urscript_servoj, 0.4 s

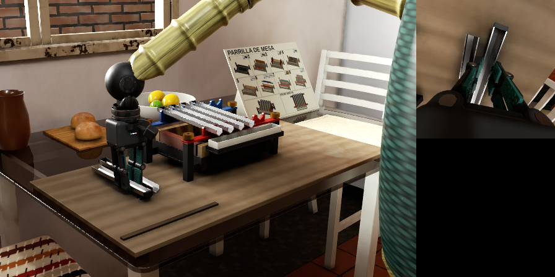R joints 109 12 47 88 -64 -54 -113, 786 30 64, -2 1 -100, 14 99 1, 22. Torso joints 626. Base. Camera -75 756 515, 62 -73 -30, -76 -65 2
servoj([1.8960, 0.2076, 0.8189, 1.5290, -1.1138, -0.9444, -1.9660])
rq_move(206)
set_torso([0.626])
set_base([0.000, 0.000, 0.0000])

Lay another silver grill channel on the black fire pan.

servoj([1.9058, 0.2149, 0.8311, 1.5365, -1.1145, -0.9590, -1.9632])
rq_move(255)
set_torso([0.627])
